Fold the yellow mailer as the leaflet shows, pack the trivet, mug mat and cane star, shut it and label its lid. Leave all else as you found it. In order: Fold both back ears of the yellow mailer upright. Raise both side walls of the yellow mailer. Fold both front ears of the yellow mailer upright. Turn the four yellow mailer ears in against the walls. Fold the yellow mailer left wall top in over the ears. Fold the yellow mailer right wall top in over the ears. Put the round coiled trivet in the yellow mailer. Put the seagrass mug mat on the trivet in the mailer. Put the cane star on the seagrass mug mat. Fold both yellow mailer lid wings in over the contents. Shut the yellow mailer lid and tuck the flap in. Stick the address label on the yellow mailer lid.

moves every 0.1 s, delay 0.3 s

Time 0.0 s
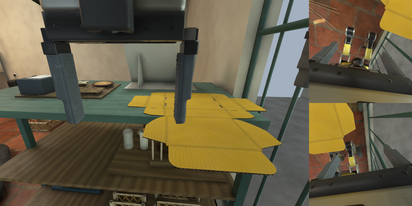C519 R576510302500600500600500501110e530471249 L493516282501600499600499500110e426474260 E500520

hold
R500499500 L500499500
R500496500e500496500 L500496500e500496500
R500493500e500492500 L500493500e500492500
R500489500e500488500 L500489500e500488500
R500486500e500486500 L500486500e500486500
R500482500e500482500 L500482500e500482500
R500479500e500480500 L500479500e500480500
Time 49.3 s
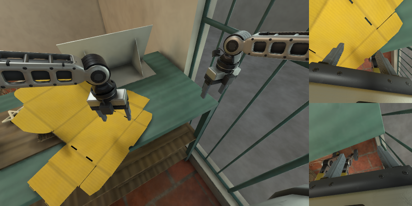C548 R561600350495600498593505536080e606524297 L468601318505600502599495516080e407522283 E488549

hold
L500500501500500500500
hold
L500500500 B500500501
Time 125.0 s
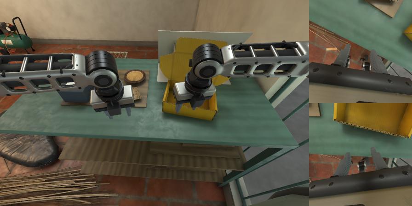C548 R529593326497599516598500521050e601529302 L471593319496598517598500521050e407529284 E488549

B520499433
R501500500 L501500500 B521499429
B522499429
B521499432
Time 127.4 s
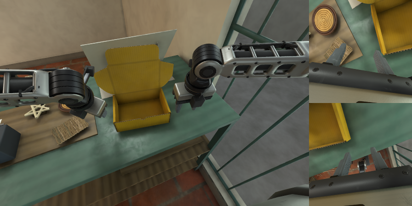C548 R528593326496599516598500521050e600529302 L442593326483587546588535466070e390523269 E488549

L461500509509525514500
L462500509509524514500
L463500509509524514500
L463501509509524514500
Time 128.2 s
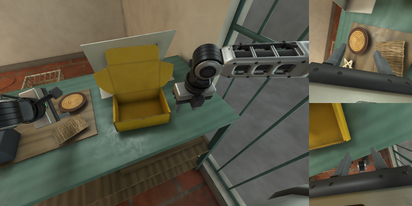C548 R528593326496599516598500521050e600529302 L409594333496566575526573437070e375524240 E488549

L488517502505514508500
L496507499502505503500
L500499500
hold
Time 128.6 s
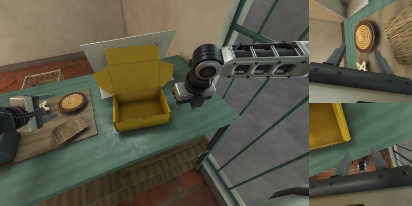C548 R529593326497599516598500521050e601529302 L400601335509557581494582443070e374529235 E488549

hold
hold
L503516509502500499500
L505530519504500499500
L505530524503500499500
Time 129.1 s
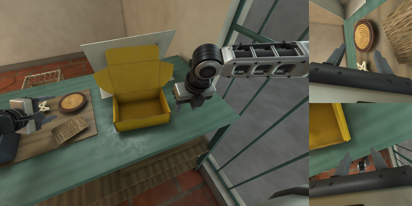C548 R528593326497599516598500521050e600529302 L399601335510557582493582444070e373530234 E488549

L505516527502500500500
L504506524
L503500519501500500492
L501487513
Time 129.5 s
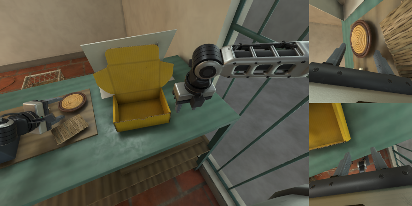C548 R529593326497599516598500521050e601529302 L401611343510553584494585447070e377541242 E488549

L501476509
L500480505
hold
hold
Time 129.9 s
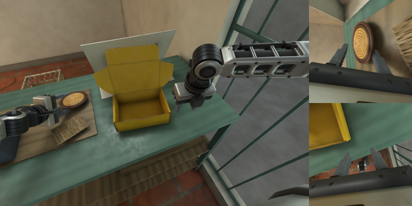C548 R529593326497599516598500521050e600529302 L402608351510552585494585448062e378538247 E488549

L500500500500500500492
hold
hold
L500500500500500500492
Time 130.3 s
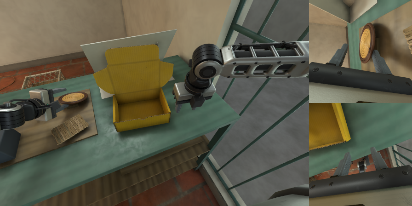C548 R528593326497599516598500521050e600529302 L402605352510552585494585448062e378537247 E488549

hold
L500500500500500500492
hold
L500500500500500500492
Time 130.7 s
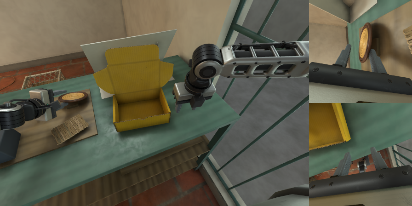C548 R528593326497599516598500521050e600529302 L402604352510552585494585448047e378536247 E488549

hold
L500500500500500500492
hold
L500500500500500500492
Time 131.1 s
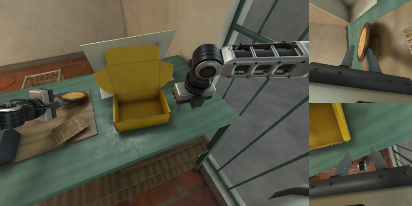C548 R528593326497599516598500521050e600529302 L402605352510552585494585448031e378536247 E488549

hold
L500500500500500500494
hold
L500500500500500500497
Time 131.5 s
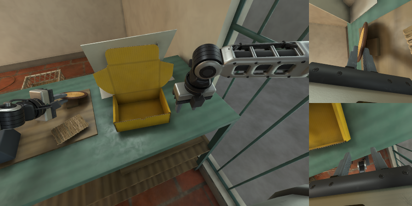C548 R528593326497599516598500521050e600529302 L402605352510552584494585448015e378536247 E488549

hold
hold
hold
hold
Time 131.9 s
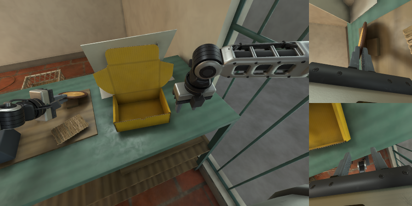C548 R528593326497599516598500521050e600529302 L402605352510553584494585448007e378536247 E488549

L500496500
L500489500
L501471499500502500500
L505457495500506500500
L518466481500510500500
L532486466500514500500
L541498459500516500500
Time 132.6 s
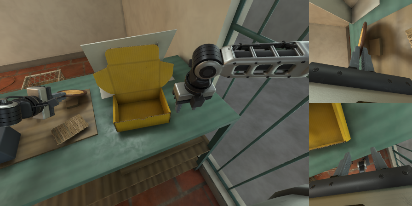C548 R528593326497599516598500521050e600529302 L403596351512552584493585448007e377527246 E488549

L543499459500516500500
L548498464500517500500
L552496472500518500500
L556495482500517500500
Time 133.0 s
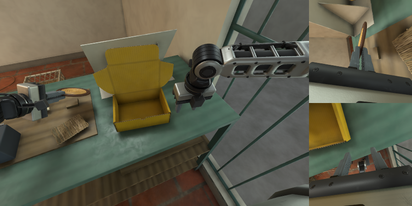C548 R528593326497599516598500521050e601529302 L416590337529553580482585450007e374523237 E488549

L558494491500517500500
L558493496500516500500
L558491499500516500500
L558492502500516500500
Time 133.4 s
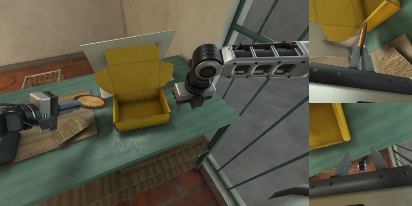C548 R528593326497599516598500521050e600529302 L439588327547553571470585456007e375521242 E488549

L556495506499515501500
L551502514496511505500
L545509524492506510500
L538516531490502513500
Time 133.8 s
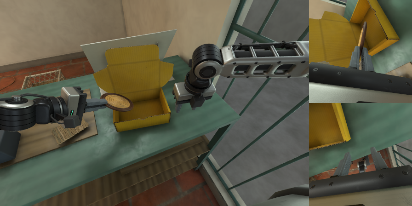C548 R528593326497599516598500521050e600529302 L464585327562553557460585464007e384517259 E488549

L531518533490500513500
L519511522493500509500
L507503509
hold
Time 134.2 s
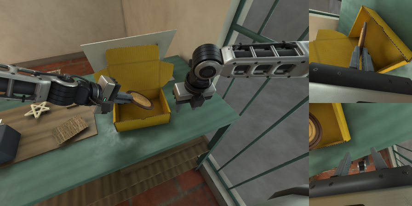C548 R528593326497599516598500521050e600529302 L482590338558568545446573459007e412503282 E488549

hold
hold
hold
L500500499
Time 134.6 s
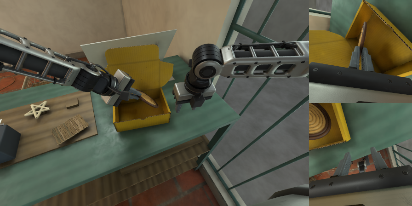C548 R529593326497599516598500521050e601529302 L485592342554573542442568455007e419500284 E488549

L501500499
L501500499
hold
hold
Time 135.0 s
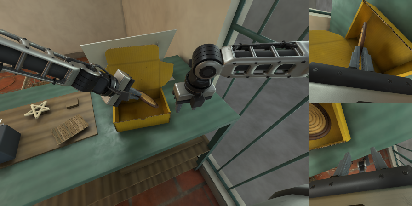C548 R528593326497599516598500521050e600529302 L485592342554573542442568455007e419500284 E488549

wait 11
Le497502499
Le495504499
Le500500500
Le488511498
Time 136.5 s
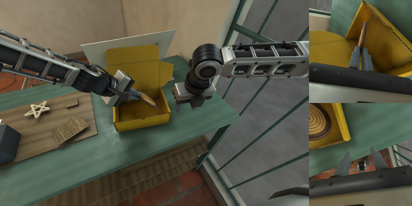C548 R528593326497599516598500521050e600529302 L486592342554573542442568456007e418500284 E488549

Le479520497
Le468533495
L499502497e462543493
L499504493e459550490
L500503491e464551489
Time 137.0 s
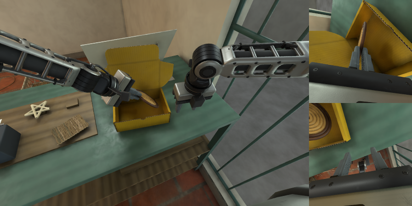C548 R528593326497599516598500521050e600529302 L486591343554572544443570456007e416503284 E488549

Le474545489
Re500500500 Le485537491
L501501501e491534493
L500514501e496532495
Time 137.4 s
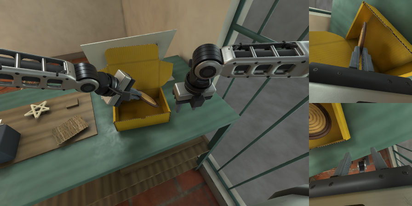C548 R529593326497599516598500521050e601529302 L486592342554573541442568455007e403521280 E488549

L500529500e501526498
L496532496e501519498
L491523493500500501500
L488521491497499504500
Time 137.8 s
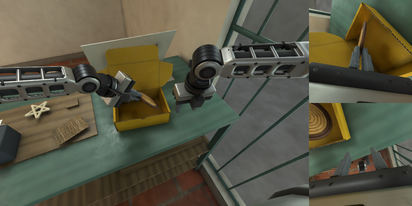C548 R529593326497599516598500521050e600529302 L485596342554573541442568455007e401535278 E488549

L488524491495499507500
L490525493493500509508
L491524493492500510500
L495516496495500507508
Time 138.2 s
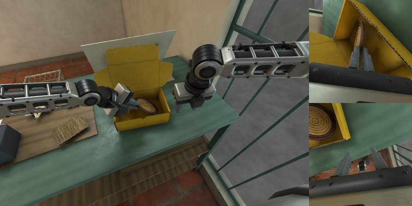C548 R529593326497599516598500521050e601529302 L482606339552575541441566454009e400538277 E488549

L498506498498500503500
L500501500499500501508
hold
hold
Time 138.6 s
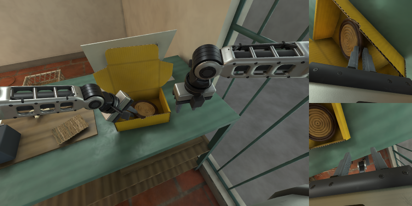C548 R528593326497599516598500521050e600529302 L479614337543583534434555449011e402538279 E488549

hold
hold
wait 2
L499500500
hold
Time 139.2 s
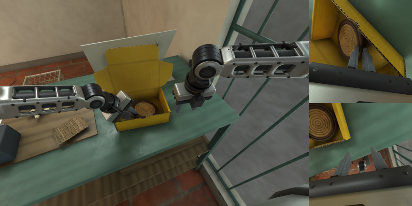C548 R528593326497599516598500521050e600529302 L479614337543584534434555449011e403538279 E488549

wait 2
L502499502500500500514
L505499504500500500539
L507500505499500502500
L507502505498500503531
L508503507497500504500
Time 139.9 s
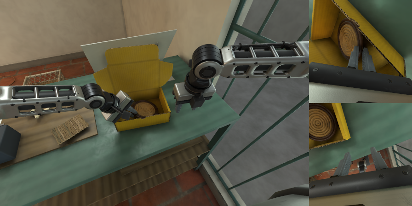C548 R528593326497599516598500521050e600529302 L479614337543584534434555449029e404538279 E488549

L508504506496500505500
L504502503
L498501499
L494499496
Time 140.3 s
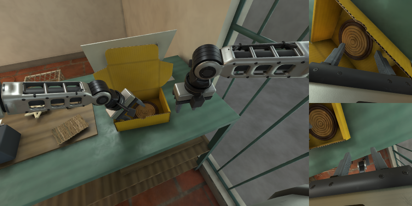C548 R528593326497599516598500521050e600529302 L483615340539587531431550447075e410538283 E488549

L495492496
L498469498e494479500
L498448499499499500535
L491446497498494500500
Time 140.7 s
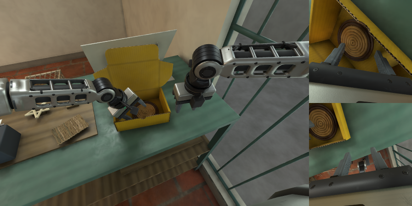C548 R528593326497599516598500521050e600529302 L482615339537588529430548446075e408537283 E488549

L482458494496488499500
L470477492493481498500
L461493490491474498500e478488482
L456501488490471498500
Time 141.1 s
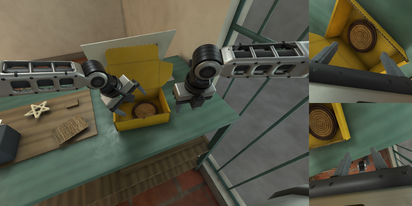C548 R528593326496599516598500521050e600529302 L479596338536588530434547441110e402525280 E488549

L456501488490471498500
L456501488489471498500
L456501488489471498500
L456501488490471498500
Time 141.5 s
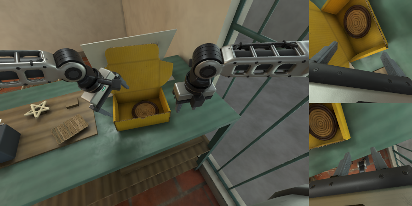C548 R528592326496599516598500521050e600529302 L462591333527591530463539416110e393521271 E488549

L456501487490472498500e483496477
L456501487490472498500e485495478
L457500487490471498500e486497478
L458502487490471498500e488499480
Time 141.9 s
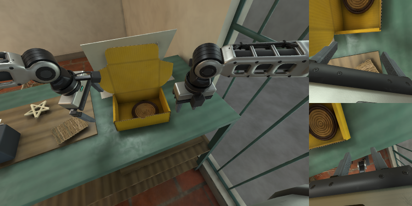C548 R528592326496599516598500521050e600529302 L444592328518595526504525403110e385520262 E488549

L459506487490471498500e491502484
L465516489490471498500e495504491
L472524491490473498500
L484518495494483499500
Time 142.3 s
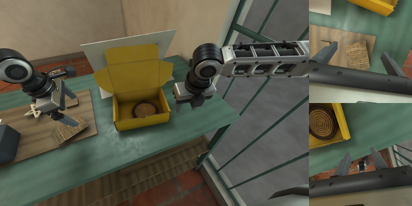C548 R528593326497599516598500521050e600529302 L425593322512598518545511411110e380520253 E488549

hold
hold
L500500500
L500503500
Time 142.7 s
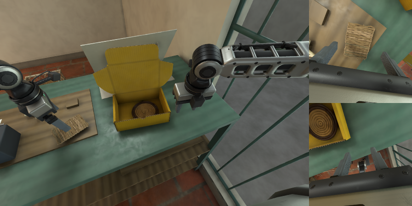C548 R529593326497599516598500521050e600529302 L415600319510599510571500429110e379522252 E488549

L500518500
L499533500
L499537500
L500531500
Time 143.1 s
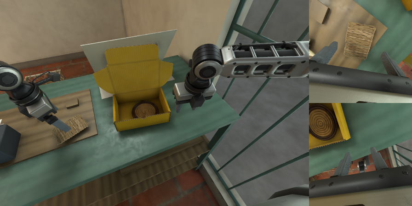C548 R528593326497599516598500521050e600529302 L415601319510599511571501429110e380524253 E488549

L500523500
L500517500
L500509500
hold
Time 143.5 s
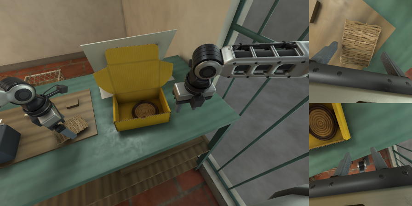C548 R528593326497599516598500521050e600529302 L415615319510599510570500429110e381529256 E488549

hold
L500500501500500500497
L500500501
L500500500500500500497
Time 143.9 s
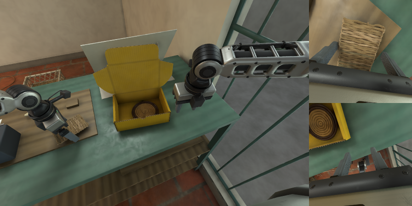C548 R528593326497599516598500521050e600529302 L415619319510599510570500429110e381531256 E488549

L500499500500500500497
L500499500500500500497
L500500500500500500497
L500500500500500500497
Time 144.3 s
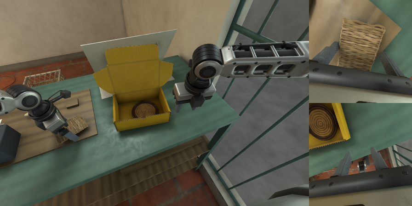C548 R528593326497599516598500521050e600529302 L415619319510599510570500429104e381531256 E488549

L500500500500500500497
L500500500500500500497
L500500500500500500497
L500500500500500500497
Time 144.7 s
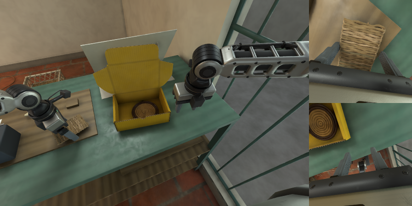C548 R528593326497599516598500521050e600529302 L415619319510599510570500429098e381531256 E488549

L500500500500500500497
L500500500500500500497
L500500500500500500497
L500500500500500500497
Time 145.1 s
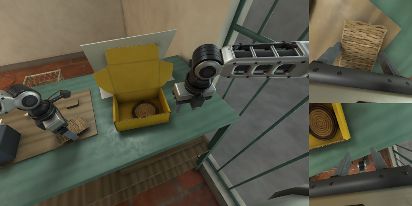C548 R528593326497599516598500521050e600529302 L415619319510599510570500429092e381531256 E488549

hold
L500500500500500500497
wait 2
L500496500e500494501
L500489500
L500470500500496500500
L501452500500491500500
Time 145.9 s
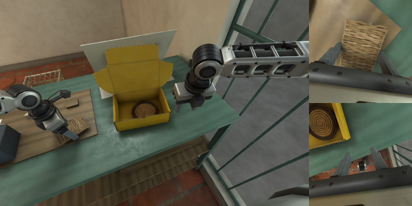C548 R528593326497599516598500521050e600529302 L415619319510599510570500429090e381530256 E488549

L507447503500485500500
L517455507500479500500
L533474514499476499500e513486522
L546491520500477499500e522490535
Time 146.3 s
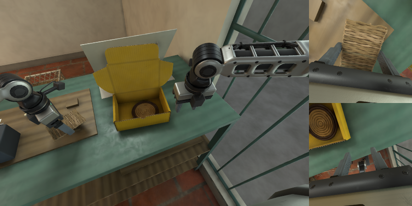C548 R528592326497599516598500521050e600529302 L415603319509599512576501436090e380523253 E488549

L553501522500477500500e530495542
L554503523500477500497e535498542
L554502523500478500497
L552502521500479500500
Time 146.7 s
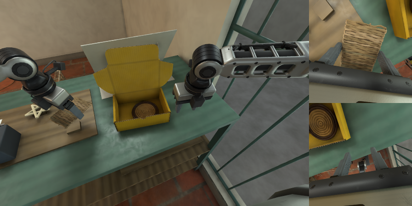C548 R528593326497599516598500521050e600529302 L431595326505599514593500464087e388519266 E488549

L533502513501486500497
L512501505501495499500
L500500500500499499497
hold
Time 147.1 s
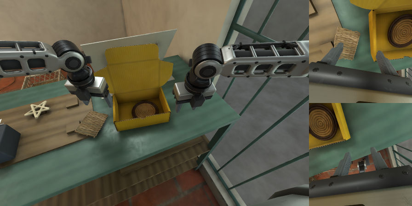C548 R528593326497599516598500521050e600529302 L453595335500599514600501495081e403519280 E488549

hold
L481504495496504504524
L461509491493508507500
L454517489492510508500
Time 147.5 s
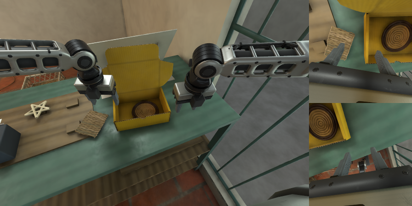C548 R528592326497599516598500521050e600529302 L454595335500599514600500497078e404519280 E488549

L460521490492509508500
L476515494494506506500
L492505498
hold
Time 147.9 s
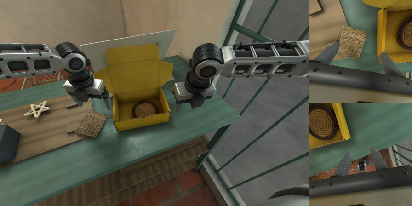C548 R529592326497599516598500521050e601529302 L439601332492600505599508486102e399522277 E488549

L500500500
L500503501
L500518501e504505503
L501533500
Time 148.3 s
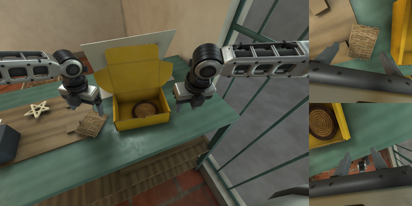C548 R528593326497599516598500521050e600529302 L435603331489599502598511482102e399523277 E488549

L500536500
L500531500
L500524500
L500517500
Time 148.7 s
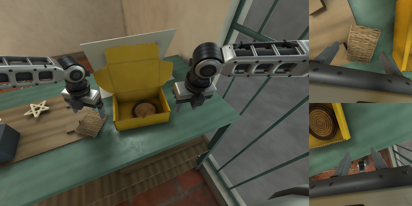C548 R528592326496599516598500521050e600529302 L435612331489599501598511482102e401527279 E488549

L500508500
L500503500
L500501500501500500496
hold
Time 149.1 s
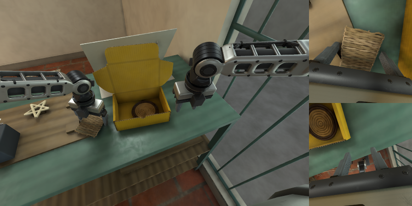C548 R528592326497599516598500521050e600529302 L435621331489599502598512482102e403531280 E488549

L500501500500500500496
hold
L500500500500500500496
hold
